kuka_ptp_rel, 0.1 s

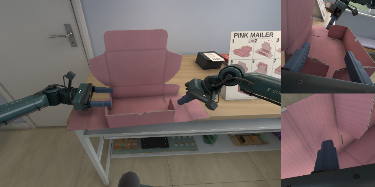R joints 71 63 -76 105 -86 55 -139, 502 -206 38, 30 51 -80, -3 85 53, 0. L joints 67 47 -84 81 -10 55 -104, 508 89 80, 0 -100 -9, -100 0 -1, 68. Torso joints 344. Base. Head -4 40. Camera 113 -6 421, 76 -5 -64, -7 -100 0

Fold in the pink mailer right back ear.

R: PTP_REL {A1 -0.93, A2 0.80, A3 0.14, A4 -1.33, A5 -2.31, A6 -4.12, A7 -0.27}
L: PTP_REL {A1 0.15, A2 0.06, A3 0.01, A4 0.06, A5 0.02, A6 0.02, A7 0.17}
L: GRIP(68.1)
SET_torso({t1 -1.6})
